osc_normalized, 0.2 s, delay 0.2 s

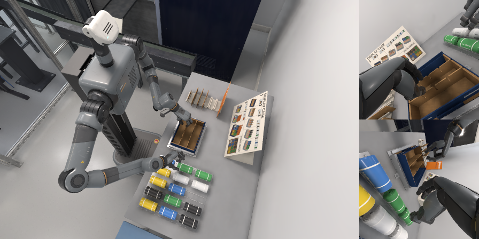R 469 -240 137, 65 -8 -76, 12 99 -1, 50, tips 17 14 124, 27 80 125, 6 80 125, -13 41 67. L 433 30 124, 14 -4 -99, -98 13 -15, 17, tips 17 -30 124, 25 -63 125, 6 -63 124, -13 -40 67. Base. Camera 535 -560 1275, -11 47 -88, 97 26 2

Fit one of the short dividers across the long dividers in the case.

[0.000, 0.000, 0.000, 0.000, 0.000, 0.000, -0.04, 0.000, 0.000, 0.000, 0.000, 0.000, 0.000, 0.000, 0.000, 0.000, 0.000, 0.000, 0.000, -0.004, 0.274, 0.041, 0.008, 0.005, -0.006, 0.64, 0.000, 0.000, 0.000, 0.000, 0.000, 0.000, 0.000, 0.000, 0.000, 0.000, 0.000, 0.000, 0.000, 0.000, 0.000]
